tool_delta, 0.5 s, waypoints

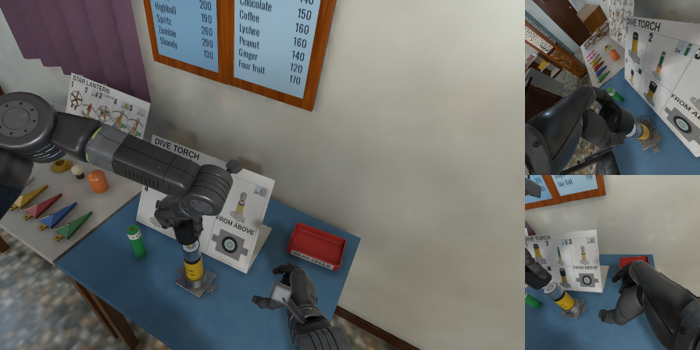R 55 587 303, -59 71 39, 56 0 83, 41, tips 15 8 124, 15 85 126, 6 43 74, -10 40 66, -21 39 59. L -141 574 438, 3 100 1, 85 -2 -53, 51, tips 16 -13 124, 24 -79 126, 7 -79 125, -10 -42 56, -22 -42 51. Base. Camera 819, 5 67 74, 100 -7 0

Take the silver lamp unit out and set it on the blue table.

R540500556500500500499t500500500i500500500m500500500l500500500 L505433487485518538485t500477496i498511498m500512497r500500500l500500500 B500500500
